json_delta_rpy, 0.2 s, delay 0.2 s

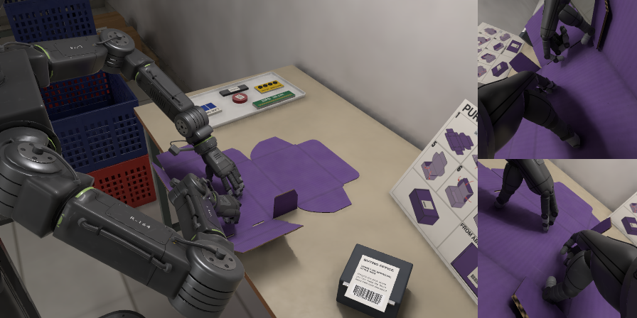R 431 -90 13, -2 17 -98, 99 12 0, 29, tips 13 11 91, 13 68 91, 5 37 63, -8 33 56, -18 33 50. L 479 17 13, 2 -4 -100, -33 94 -5, 81, tips 13 10 103, 18 -89 104, 4 -89 106, -11 -90 102, -24 -88 86. Base. Camera 126 -819 802, 35 72 -60, 89 -46 -3

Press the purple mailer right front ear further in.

{"right": {"position": {"x": 15.3, "y": -8.4, "z": 26.8}}, "left": {"position": {"x": 0.9, "y": -0.2, "z": 26.1}, "thumb": {"thumb_x": 0.0, "thumb_y": 3.1, "thumb_z": -1.7}}}
